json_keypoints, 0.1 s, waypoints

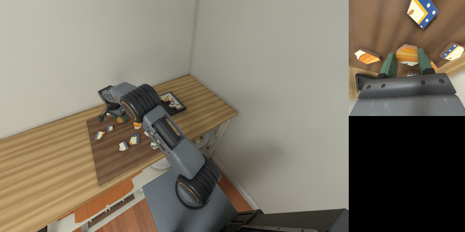R 597 169 51, 0 0 -100, 77 64 0, 48. Base. Camera 7 128 646, 56 -33 -76, -51 -86 0
{"arm": {"points": [596.4, 168.7, 170.8, 570.7, 146.6, 50.7, 623.2, 190.7, 50.9]}, "base": [0.0, 0.0, 0.000]}

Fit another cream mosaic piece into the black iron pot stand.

{"arm": {"points": [594.2, 77.0, 185.5, 565.2, 64.1, 65.3, 624.6, 89.7, 65.7]}, "base": [0.2, 0.0, 0.000]}
